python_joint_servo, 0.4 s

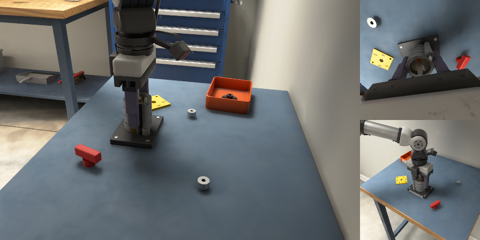R joints -17 103 104 100 79 74 -56, 685 -268 46, 1 0 -100, -40 -92 0, 58. Torso joints 610. Camera 627 -784 322, 23 84 -49, 97 -25 3
arm.servo_j([-0.291, 1.801, 1.820, 1.737, 1.382, 1.292, -0.985])
arm.gripper.move(0.058)
torso.move(0.610)

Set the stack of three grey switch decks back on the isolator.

arm.gripper.move(0.073)
